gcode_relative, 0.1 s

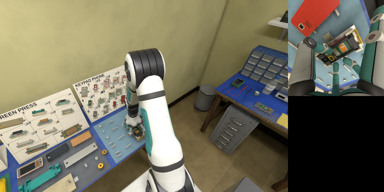R 486 -136 33, 0 0 -100, -3 100 0, 39, tips 0 -27 133, 113 -37 129, 16 22 133, -16 22 133, -113 -37 129. Base. Camera 9 136 850, 58 -43 -69, -60 -80 0

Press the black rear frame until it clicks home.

G91 G1 X-2.2 Y-0.4 Z-0.6 A0.0 B0.0 C0.0 S31.3
M100 (ring) 0.8 -1.5 0.1
